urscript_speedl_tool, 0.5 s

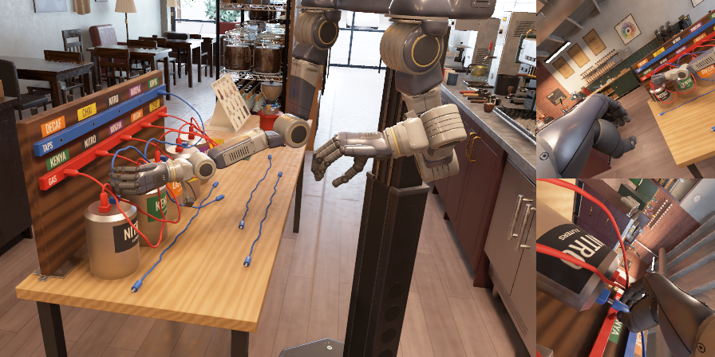R -388 487 1126, -98 8 15, -16 -1 -99, 11, tips 14 33 124, 21 59 126, 4 59 125, -13 54 122, -28 55 109. L 138 336 860, -46 88 14, 88 47 -8, 27, tips 15 -26 124, 21 -67 125, 4 -68 125, -13 -68 121, -27 -70 109. Base. Camera 734, 2 37 93, 100 -4 0

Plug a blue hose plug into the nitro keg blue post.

speedl(in_tool([0.016, 0.000, 0.001, 0.00, 0.01, 0.05]), a=5) # right
rq_move(254) # right
set_thumb([0.000, 0.000, 0.000]) # right
set_index([0.000, 0.000, 0.000]) # right
set_middle([0.000, 0.000, 0.000]) # right
set_ring([0.000, 0.000, 0.000]) # right
set_little([0.000, 0.000, 0.000]) # right
speedl(in_tool([0.000, 0.000, 0.000, 0.00, 0.00, 0.00]), a=5) # left
rq_move(184) # left
set_thumb([0.000, 0.000, 0.000]) # left
set_index([0.000, 0.000, 0.000]) # left
set_middle([0.000, 0.000, 0.000]) # left
set_ring([0.000, 0.000, 0.000]) # left
set_little([0.000, 0.000, 0.000]) # left
set_base([0.000, 0.000, 0.000])
